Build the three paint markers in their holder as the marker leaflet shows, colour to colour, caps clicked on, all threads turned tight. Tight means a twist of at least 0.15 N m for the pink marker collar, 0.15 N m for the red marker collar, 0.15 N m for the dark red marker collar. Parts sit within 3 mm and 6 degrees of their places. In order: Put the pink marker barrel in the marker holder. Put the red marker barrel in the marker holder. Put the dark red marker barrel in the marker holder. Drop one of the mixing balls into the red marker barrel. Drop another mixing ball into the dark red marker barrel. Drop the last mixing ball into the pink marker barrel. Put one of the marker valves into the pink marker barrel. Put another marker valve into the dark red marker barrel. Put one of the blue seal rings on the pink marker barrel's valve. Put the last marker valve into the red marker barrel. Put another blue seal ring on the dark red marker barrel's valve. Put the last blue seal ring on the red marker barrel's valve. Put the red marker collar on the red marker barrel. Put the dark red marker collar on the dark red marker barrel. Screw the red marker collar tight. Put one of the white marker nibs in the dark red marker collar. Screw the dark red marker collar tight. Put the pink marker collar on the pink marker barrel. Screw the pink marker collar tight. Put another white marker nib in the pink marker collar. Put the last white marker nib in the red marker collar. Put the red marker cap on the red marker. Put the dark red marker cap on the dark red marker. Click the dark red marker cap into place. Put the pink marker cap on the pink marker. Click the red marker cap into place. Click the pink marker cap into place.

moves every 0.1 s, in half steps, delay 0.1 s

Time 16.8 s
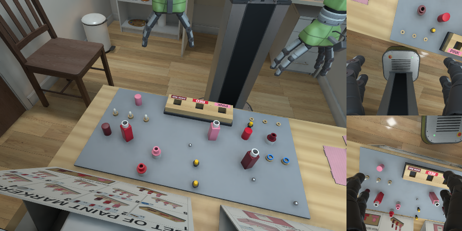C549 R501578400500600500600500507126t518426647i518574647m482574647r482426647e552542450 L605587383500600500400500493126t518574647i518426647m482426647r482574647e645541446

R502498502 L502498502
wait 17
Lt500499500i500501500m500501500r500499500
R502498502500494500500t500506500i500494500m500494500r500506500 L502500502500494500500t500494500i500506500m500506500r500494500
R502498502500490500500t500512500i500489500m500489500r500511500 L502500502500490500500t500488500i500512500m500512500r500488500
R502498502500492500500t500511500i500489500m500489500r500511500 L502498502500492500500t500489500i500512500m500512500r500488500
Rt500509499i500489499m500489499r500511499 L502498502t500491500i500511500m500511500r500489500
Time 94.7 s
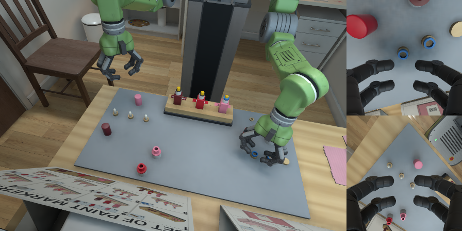C549 R464600383500600500583500555029t519478630i518523631m482522630r482478630e493558451 L573633331489598487578500437030t519523631i518477631m482477630r482523630e591572415

L499526504i500507500m500510500r500490500
L500514502t500497500m500505500r500495500
Lt500498500i500505500m500505500r500496500
hold
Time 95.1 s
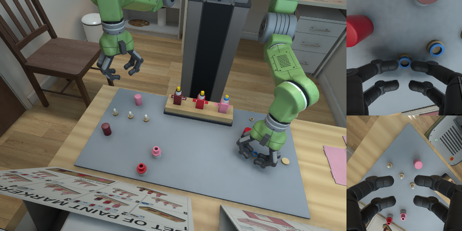C549 R464600383500600500583500555029t519478630i518523631m482522630r482478630e493558451 L572639331489598486578500437017t518516631i518484631m482485630r482515630e591572416

Lt500502499i500501499m500501499
L502500502t500500499i500503498m500502499r500498499
Lt500500499i500502498
Lt500498499i500503499m500503499r500496498
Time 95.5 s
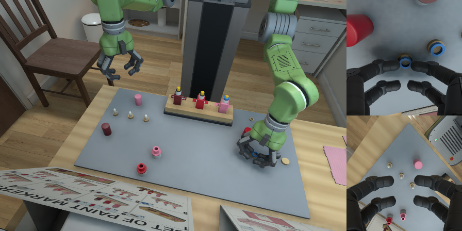C549 R464600383500600500583500555029t519478630i518523631m482522630r482478630e493558451 L572639331489598486578500437015t518517630i518486630m482487630r482513630e591572416

Lr500497499
L500496502
L500486502t500498500i500504499
L495472505m500501500r500499500
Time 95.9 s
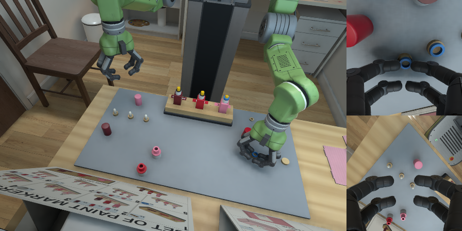C549 R464600383500600500583500555029t519478630i518523631m482522630r482478630e493558451 L572639331489598486578500437014t518516630i518487630m482490629r482510629e591572416

L477466519t500497499
L455466537498504500500
L432464557500506500500
L413460569500506500500
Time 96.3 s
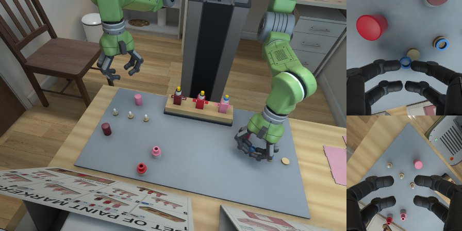C549 R464600383500600500583500555029t519478630i518523631m482522630r482478630e493558451 L568633335489598486577499437013t518516631i518487630m482491629r482509629e590573419

L403458577500508500500
L403460579500508502500
L405458577502508502500
L405458577502508502500
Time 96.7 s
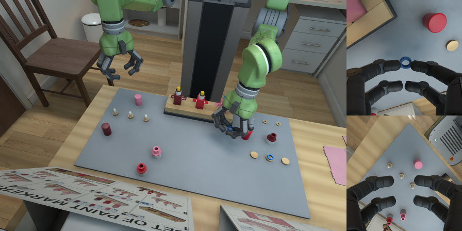C549 R464600383500600500583500555029t519478630i518523631m482522630r482478630e493558451 L549624349489598485574498433013t518516631i518487630m482491629r482509629e588574428

L403458577502508500500
L401458578502508500500
L401456578502508502500
L403458577500508502500
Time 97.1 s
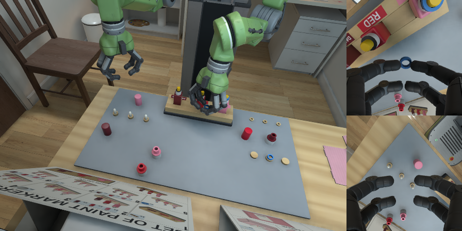C549 R464600383500600500583500555029t519478630i518523631m482522630r482478630e493558451 L529616365488598486571499429013t518516631i518487630m482491629r482509629e584573431

L413462569500508502500
L425472559502506502500
L452492541502504502500
L475508521
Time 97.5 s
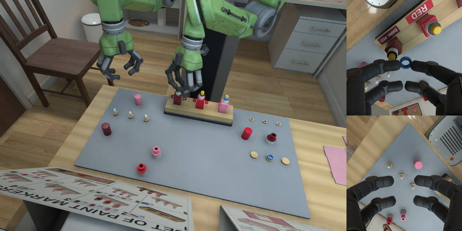C549 R464600383500600500583500555029t519478630i518523631m482522630r482478630e493558451 L511609379487598486567499426013t518516631i518487630m482491629r482509629e578571431

L494512509
hold
hold
hold
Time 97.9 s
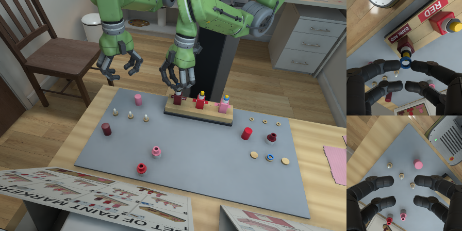C549 R464600383500600500583500555029t519478630i518523631m482522630r482478630e493558451 L507610382486598487566499425013t518516631i518487630m482491629r482509629e577571432

R502498502
hold
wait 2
L504504501502500498500
L504510499505500497500
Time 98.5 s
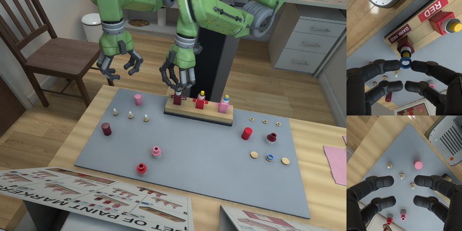C549 R464600383500600500583500555029t519478630i518523631m482522630r482478630e493558451 L507610382486598487566500425013t518516631i518487630m482491629r482509629e577571432

L502514498
L502514500
hold
hold
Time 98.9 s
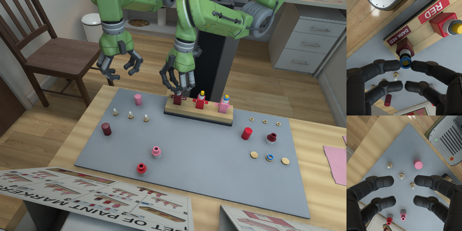C549 R464600383500600500583500555029t519478630i518523631m482522630r482478630e493558451 L508613382488599489566500425013t518516631i518487630m482491629r482509629e576571431

hold
L502508500t500499499i500502499
L502514500t500501500i500501500
L502512502i500499500m500499500r500501500
Lt500502500i500498500m500498500r500502500
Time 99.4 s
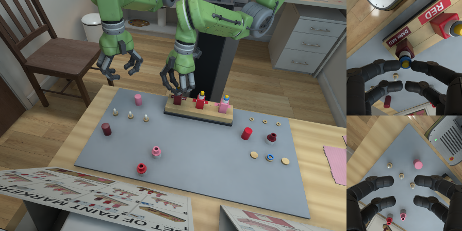C549 R464600383500600500583500555029t519478630i518523631m482522630r482478630e493558451 L508615382488599489566500425013t518517630i518487630m482491629r482509629e577572431

L502498502t500503500i500497500m500497500r500503500
L502492500t500499500i500499500m500499500r500501500
L502476500t500504500i500495500m500492501r500508501
L504462499t500505500i500492500m500489501r500511501
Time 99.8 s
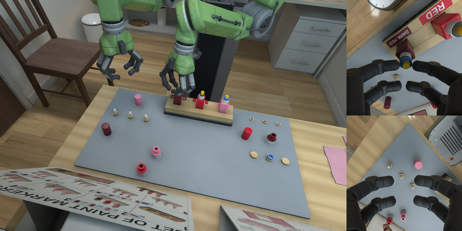C549 R464600383500600500583500555029t519478630i518523631m482522630r482478630e493558451 L508615382488599489566500425018t518519631i518485630m482489629r482511629e577572431

L516464493t500505500r500511501
L531476480r500507501
L560496460500496500500
L584510443500494500500
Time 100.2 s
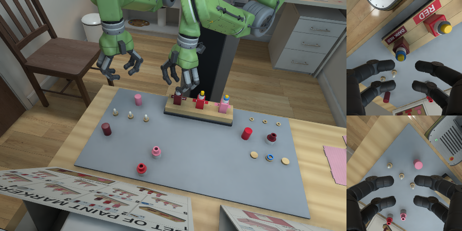C549 R464600383500600500583500555029t519478630i518523631m482522630r482478630e493558451 L511609380487599489566500425029t518523631i518478630m482478630r482522630e577571431

L599522434500494500500
L603526433498494500500
L604528431498494500500
L604528431498492498500
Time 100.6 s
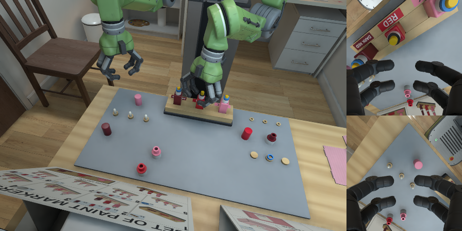C549 R464600383500600500583500555029t519478630i518523631m482522630r482478630e493558451 L529612367487599489569501428030t518523631i518477631m482478630r482523630e584572431

L604528431498492498500
L604528431498494500500
L602528429498494500500
L604528429498492498500
